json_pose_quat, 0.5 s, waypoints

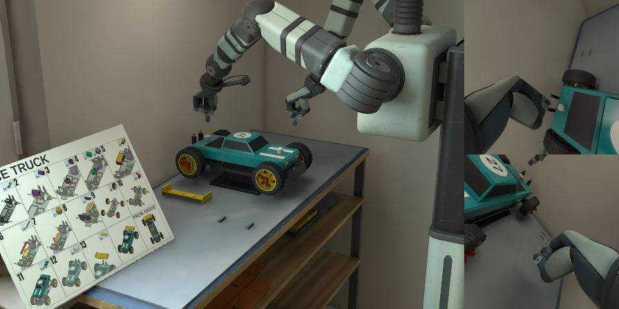R 432 -234 149, 0 0 -100, 100 0 0, 0, tips 18 39 68, 14 41 105, 5 37 63, -9 34 56. L 621 -41 185, 0 1 -100, -86 52 0, 0, tips 18 -38 67, 14 -40 105, 5 -36 63, -8 -34 56. Base. Camera -383 1565 772, 47 -81 -35, -87 -49 -1
{"right": {"position": [0.432, -0.234, 0.149], "rotation": [0.002, -0.706, -0.708, 0.001], "gripper": 0.000, "thumb": [0.018, 0.039, 0.068], "index": [0.014, 0.041, 0.105], "middle": [0.005, 0.037, 0.063], "ring": [-0.009, 0.034, 0.056]}, "left": {"position": [0.621, -0.041, 0.185], "rotation": [0.004, -0.491, 0.871, 0.002], "gripper": 0.000, "thumb": [0.018, -0.038, 0.067], "index": [0.014, -0.040, 0.105], "middle": [0.005, -0.036, 0.063], "ring": [-0.008, -0.034, 0.056]}, "base": [0.000, 0.000, 0.000]}

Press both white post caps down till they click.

{"right": {"position": [0.421, -0.178, 0.163], "rotation": [0.035, -0.601, -0.797, -0.042], "thumb": [0.018, 0.038, 0.067], "index": [0.015, 0.041, 0.104], "ring": [-0.009, 0.034, 0.055]}, "left": {"position": [0.622, -0.040, 0.182], "rotation": [0.012, -0.355, 0.933, -0.054], "middle": [0.005, -0.036, 0.062]}}
